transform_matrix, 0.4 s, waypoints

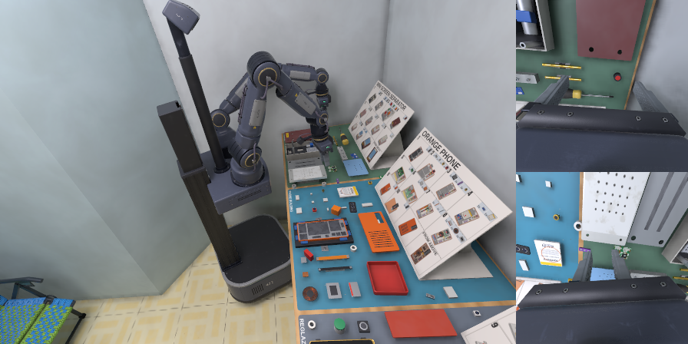R 392 -274 96, 12 -2 -99, 18 98 1, 32. L 616 74 123, 0 0 -100, 42 91 0, 110. Base. Camera -136 -1088 766, 21 79 -57, 91 -37 -19
right matrix: -0.976 0.183 0.121 0.392 0.182 0.983 -0.017 -0.274 -0.122 0.006 -0.992 0.096; gripper: 0.032
left matrix: -0.909 0.418 -0.001 0.616 0.418 0.909 0.002 0.074 0.001 0.001 -1.000 0.123; gripper: 0.110
base: 0.000 0.000 0.000

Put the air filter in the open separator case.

right matrix: -0.998 0.044 0.046 0.341 0.044 0.999 -0.005 -0.410 -0.046 -0.003 -0.999 0.099
left matrix: -0.909 0.418 -0.001 0.616 0.418 0.909 0.001 0.074 0.001 0.001 -1.000 0.123
